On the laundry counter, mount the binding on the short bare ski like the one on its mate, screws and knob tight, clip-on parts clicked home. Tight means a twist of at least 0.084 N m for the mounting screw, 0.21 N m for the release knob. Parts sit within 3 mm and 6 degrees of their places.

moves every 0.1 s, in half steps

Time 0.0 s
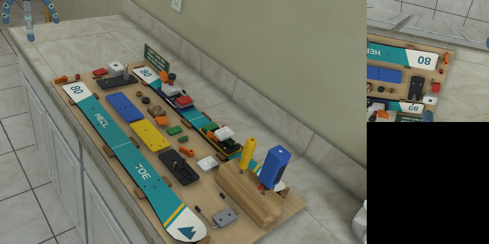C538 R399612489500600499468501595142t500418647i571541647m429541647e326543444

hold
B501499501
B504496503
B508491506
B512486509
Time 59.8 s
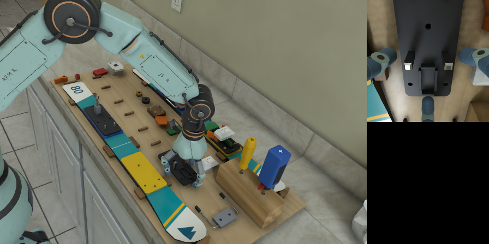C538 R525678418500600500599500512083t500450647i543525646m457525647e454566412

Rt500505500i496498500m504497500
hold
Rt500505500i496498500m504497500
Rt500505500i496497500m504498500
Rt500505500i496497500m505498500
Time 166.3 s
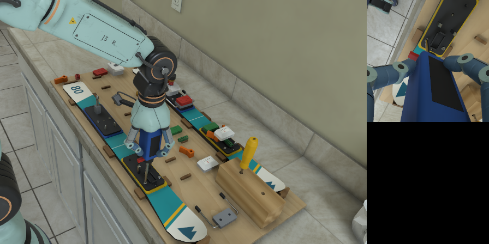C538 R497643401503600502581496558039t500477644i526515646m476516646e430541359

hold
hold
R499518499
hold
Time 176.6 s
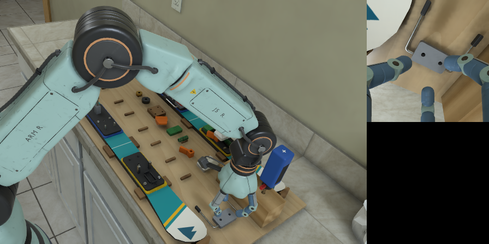C538 R551670382500600500580500559046t500469646i527516646m473515646e479561369

R499526499
hold
R500500500
hold
hold
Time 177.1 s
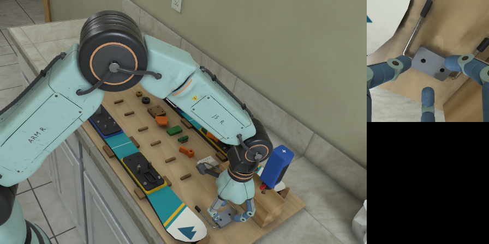C538 R551673382500600500580500559047t500469646i527516647m473516646e480562369

R499506501
R499514501
R499520504
R499520504499500501500
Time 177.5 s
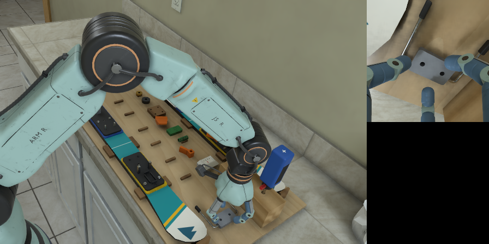C538 R550676382500600500580500559047t500469647i527516647m473516646e481563370

R499518501
R500514500
R499510499
R499506499
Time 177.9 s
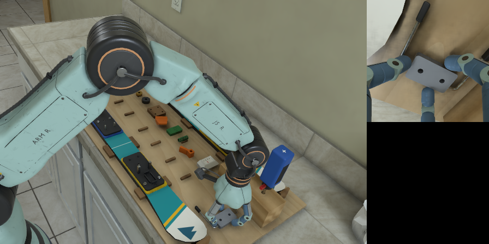C538 R550679382499600500580501559047t500469646i527516647m473516646e483564370

R500504500
Ri496498500m504498500
hold
Ri496497500m504498500
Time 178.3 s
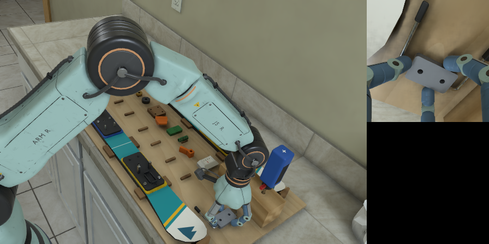C538 R550679382499600500580501559044t500469646i525515647m474515647e483564370

Ri496497500m499500500
Rt500502500i497498499m503498499
Rt500507498i492496496m509495496
Rt500511497i487494494m515492494
Ri487493494m515492494
R500500500t500510497
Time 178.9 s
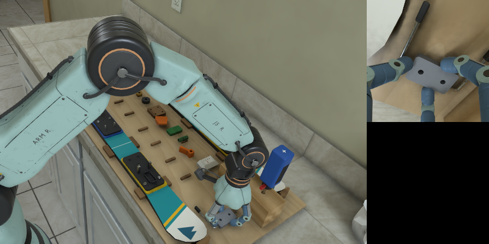C538 R550679382499600500580501559039t500471646i523513646m476514646e483564370

R500496500
R500492500i487494495
R500486500m513492495
R500480500
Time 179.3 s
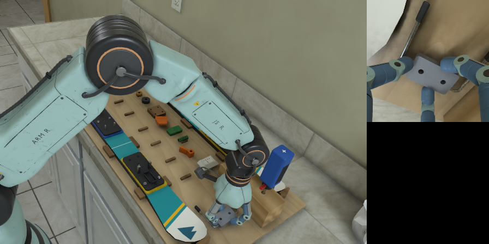C538 R550678382499600500580501559039t500471646i523513646m476514646e482564370

R500478500
R500480500
R500488500
hold
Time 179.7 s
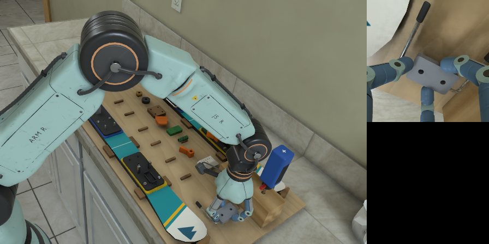C538 R550674382499600500580501559039t500472646i523513646m476513646e481562370

hold
R490474510
R474450523
R446444545
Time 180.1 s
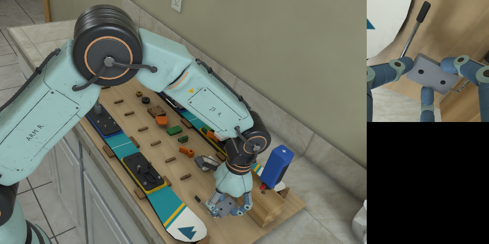C538 R548668385500600500580500559039t500472646i523513646m476513646e477559370

R422450566
R409464576499500501500
R405480580m514494495
R405492580500500503500
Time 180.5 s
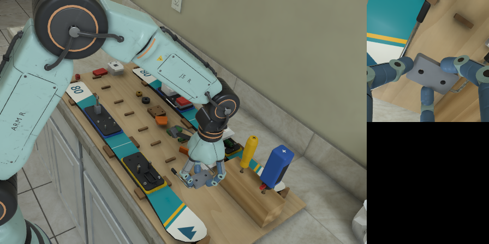C538 R529661400500600499580501559039t500472646i523513646m476513646e462551373

R404498582
R402500583500500503500
R404500582499500504500
R401502582
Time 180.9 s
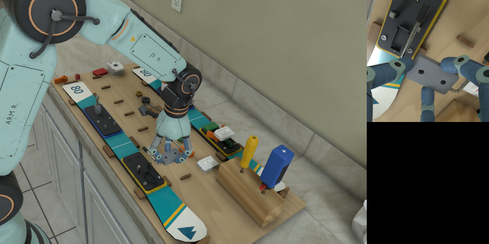C538 R508660418499600498580502559039t500472646i523513646m476514646e453548376

R402500583501502504500
R404500582
R402500583500500503500
R401500582500500503500
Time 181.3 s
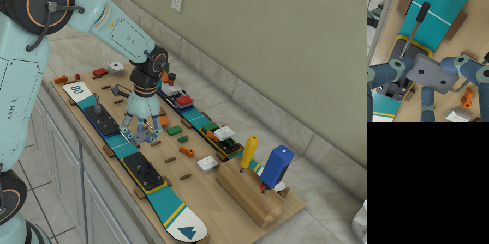C538 R487660435498600497581503559039t500472646i523513646m476514646e447547380

R402502583
R405510580
R411520575500500503500
R439534552i487495495
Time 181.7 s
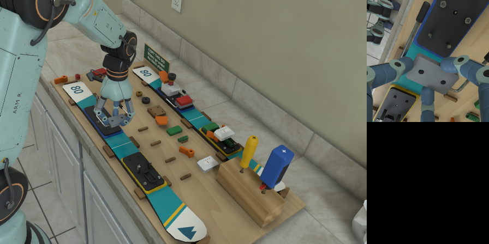C538 R466662452497600497581504559039t500472646i523513646m476514646e443549388

R469542528
R490528510
hold
R500500500501500501500
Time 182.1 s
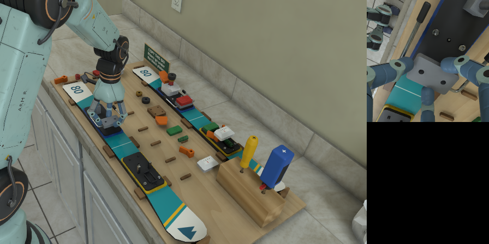C538 R462668456497600497581504559039t500472646i523513646m476514646e444552393

hold
R500502500
R499504501
R499508501
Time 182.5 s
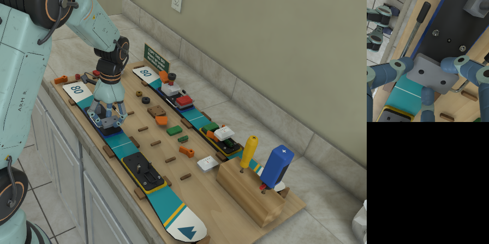C538 R462668456496600497581505559039t500472646i523513646m476514646e444552393

R499510501
R500510500
R500512500
R500516500
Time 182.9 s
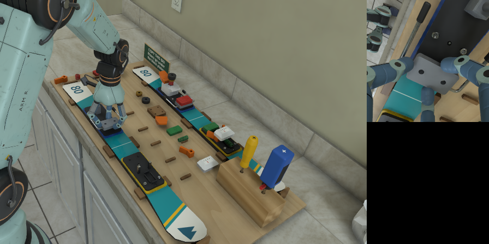C538 R462671456496600497581505559039t500472646i523513646m476514646e444553394

R500518500
R500516500501500499500m515494494
hold
R500502500m514495495
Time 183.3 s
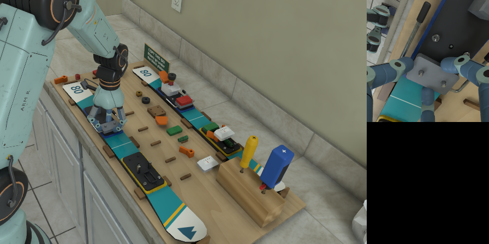C538 R462673456497600498581504559039t500472646i523513646m476514646e445553396

hold
R500502500
Rt500507498i490496497m511496497
Rt500502499i497499499m504499499
R500498500t500499500i501500500m499500500
R500474500t500497500i503501500m497501500
R500444500t500495500i504502500m496502500
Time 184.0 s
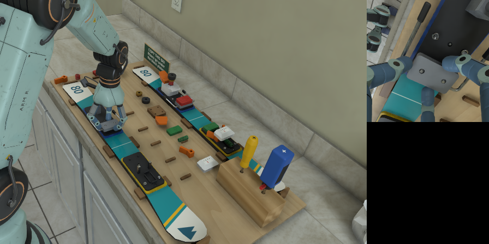C538 R462670456497600498581504559043t500470646i525514646m474515646e444553395

R500412500t500487500i512507500m489507500
R500398500t500489500m490506500
R500412500i508505500m493504500
R500436500
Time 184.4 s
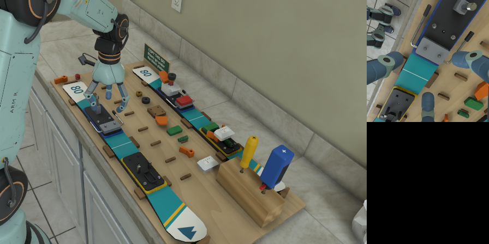C538 R462650456497600498581504559067t500458646i536520646m464521646e441548385

R500466500
hold
hold
hold
hold
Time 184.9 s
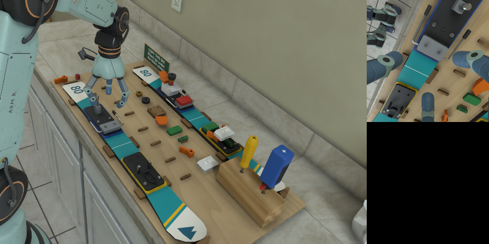C538 R462648456497600498581504559067t500458646i536521646m464521646e440547383

R500500500 B500503500
B500507500
B500512500
B500516500
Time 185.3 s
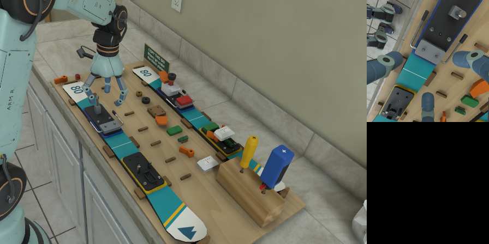C538 R460648459497600498581504559067t500458646i536521646m464521646e439547386

B500521500
B501525500
B501528500
B501531500
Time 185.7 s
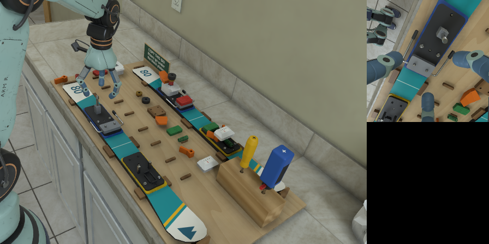C538 R453648468497600498581504559067t500458646i536521646m464521646e433547394

B500534500
B500535500
B500536500
B501537500
